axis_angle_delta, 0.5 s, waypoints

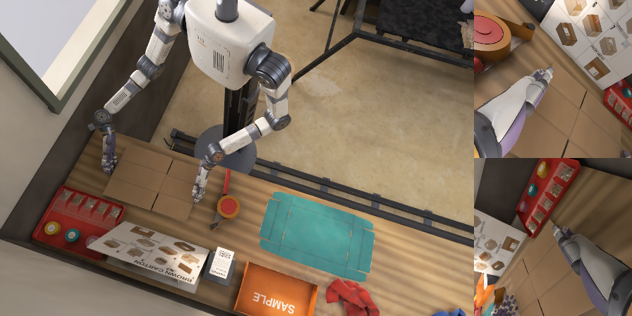R 579 -190 890, 2 97 -23, 77 -16 -62, 30, tips 56 104 74, 27 143 97, 5 153 101, -18 145 98, -39 122 87. L 470 110 868, 61 -64 -46, -43 -76 49, 30, tips 55 -104 74, 27 -143 97, 5 -153 102, -17 -146 94, -40 -122 87. Base. Camera 705 499 2241, -33 -19 -92, -62 79 6

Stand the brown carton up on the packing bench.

right position: -0.5 1.2 0.0; rotation: -0.22 0.97 -0.01 0.1; gripper: 3.0; thumb: 0.0 0.0 0.0; middle: 0.0 0.0 0.1; little: 0.0 0.0 -0.2
left position: 0.7 -1.9 -0.1; rotation: -0.92 0.38 -0.09 0.5; gripper: 2.9; thumb: 0.1 0.0 0.0; index: 0.0 0.0 0.0; middle: 0.0 0.0 0.0; ring: -0.1 -0.1 -0.1; little: -0.1 -0.2 -0.4
base: 0.0 0.0 0.0
